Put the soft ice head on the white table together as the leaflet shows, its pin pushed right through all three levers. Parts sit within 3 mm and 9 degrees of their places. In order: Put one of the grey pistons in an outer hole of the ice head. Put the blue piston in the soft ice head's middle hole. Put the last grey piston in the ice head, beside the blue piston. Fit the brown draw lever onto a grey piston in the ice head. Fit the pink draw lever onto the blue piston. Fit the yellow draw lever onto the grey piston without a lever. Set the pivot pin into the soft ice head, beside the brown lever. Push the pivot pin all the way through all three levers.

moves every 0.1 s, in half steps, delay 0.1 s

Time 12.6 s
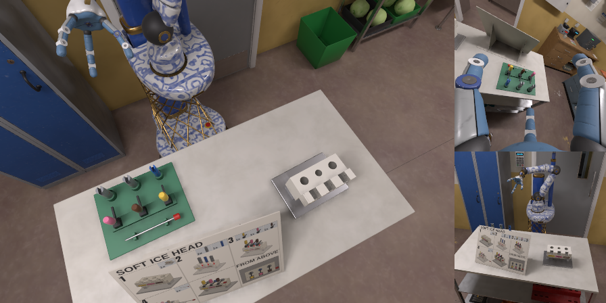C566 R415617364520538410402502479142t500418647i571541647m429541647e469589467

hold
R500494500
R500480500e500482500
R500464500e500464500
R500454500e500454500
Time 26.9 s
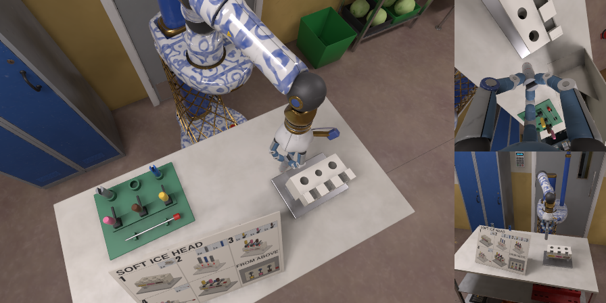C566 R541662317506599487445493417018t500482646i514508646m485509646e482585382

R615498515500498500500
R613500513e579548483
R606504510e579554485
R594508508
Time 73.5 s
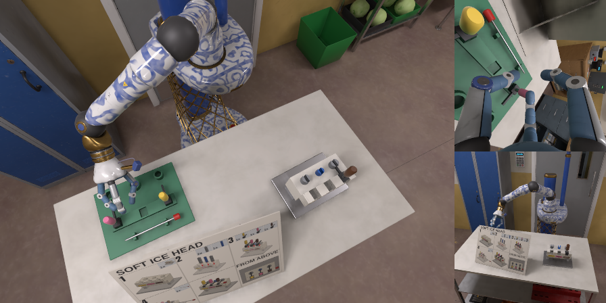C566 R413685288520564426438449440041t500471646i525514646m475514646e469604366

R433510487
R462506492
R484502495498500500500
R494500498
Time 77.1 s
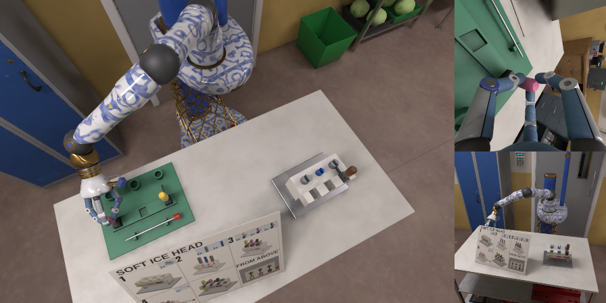C566 R401696281517562423438447443021t500482646i515509645m484510646e455619362

R516456499
R534448499e538464506
R558444496498500500500
R580446495496500500500
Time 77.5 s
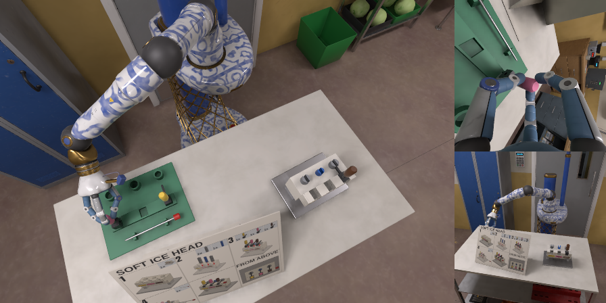C566 R404688281517562423438446443021t500482646i515509645m484510646e459614363

R592452498492500500500
R600458500490500500500
R602464502490500500500
R604466504490502500500e571456533
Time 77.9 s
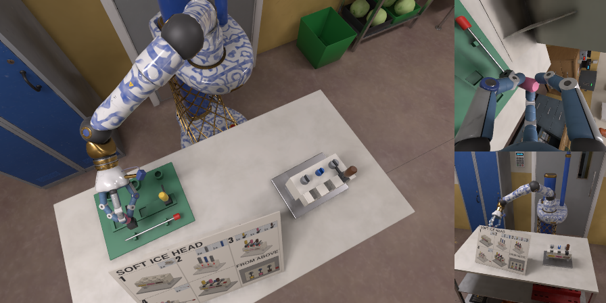C566 R423678280516558420438443446021t500482646i515509645m484510646e473602368

R604468506488502499500e572462535
R606472506488500499500
R606474506488500499500
R606474508490500500500
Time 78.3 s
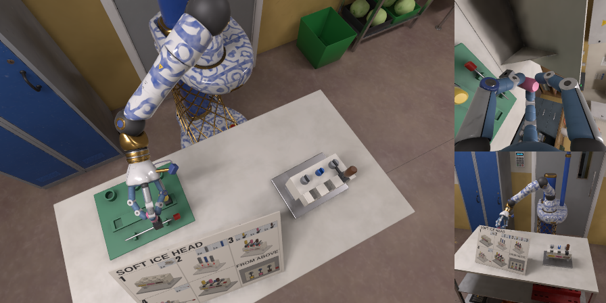C566 R445672281515551415437439452021t500482646i515509645m484510646e488593375

R606476510490500500500e560474548
R607476512492500500500e560480548
R607478514494500498500i484492492m518488489e554478550
R605478514e546478552
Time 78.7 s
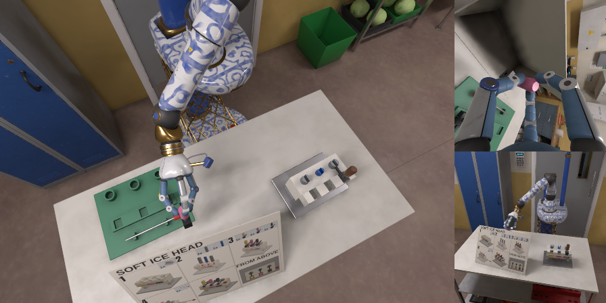C566 R468666282515545412437436456021t500482646i515509645m484510646e501587386

R605480516
R607480516500498500500
R607482518504498502500
R607484520506496502500e526484551
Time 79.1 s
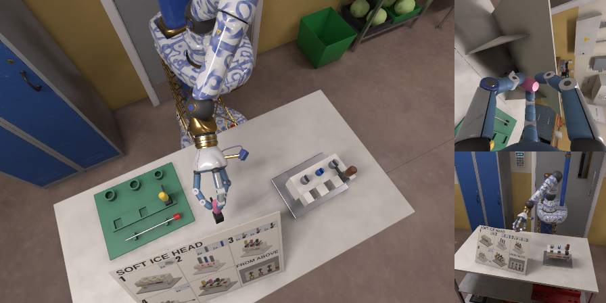C566 R490662285515544412437435457021t500482646i515509645m483509646e509582397

R607484522510496502500e518484549
R605486522512496499500
R603488522512496499500
R603488522514496501500
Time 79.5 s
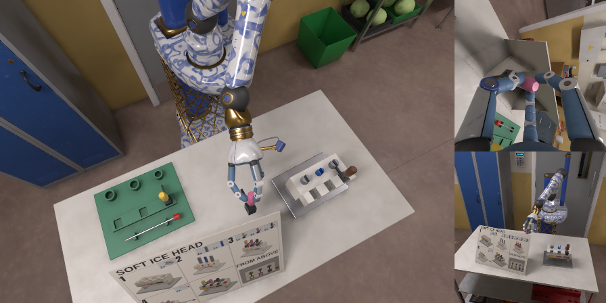C566 R513660290517551416439438451021t500482646i515509645m483509646e513579407

R605492524516496501500
R603494524516496499500
R603498526514496499500
R603502526514494501500
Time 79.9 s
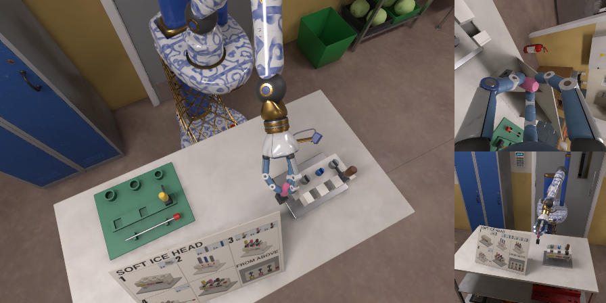C566 R535658295519560422441444442021t500482646i515509645m483509646e510576410

R605508526512494499500
R601512524510496500500
R595516524508498500500
R583518523506498500500
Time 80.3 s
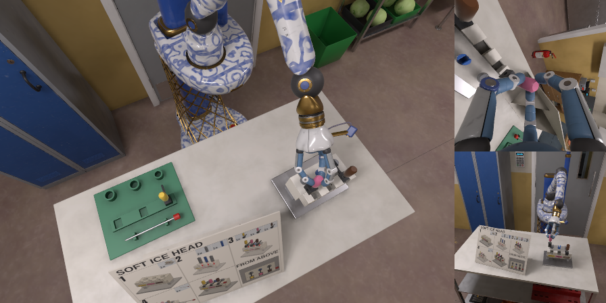C566 R558660300521567429443449436021t500482646i515509645m483509646e512578408

R561514515e522518491
R538508508e512510494
R516502503e506506496
R506500502502498500500e502502500
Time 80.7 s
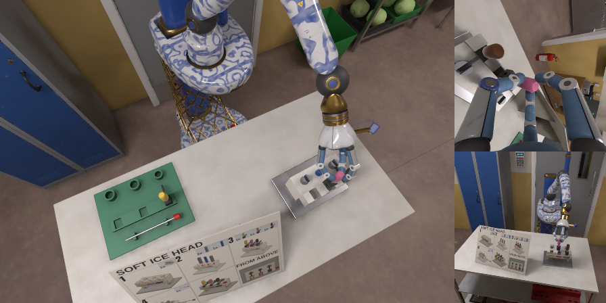C566 R571663303521569431443451434021t500482646i515509645m483509646e518582407

hold
hold
hold
R502506504496500500500
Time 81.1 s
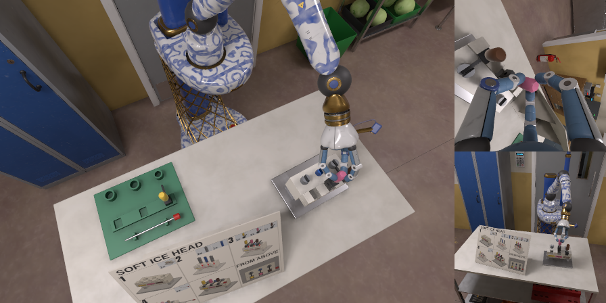C566 R572663304522569431444452433021t500482646i515509645m483509646e518582406

R506512508494502500500
R506516506494502500500
R502518502t499513494i484493492
R500520500
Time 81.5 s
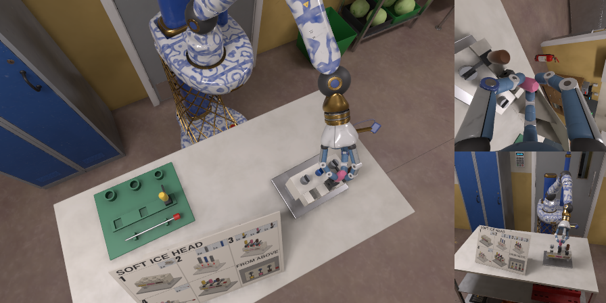C566 R573666305521567429443449435021t500482646i515509645m483509646e522584409

R500522500
R500526500
R500528500
R500524500
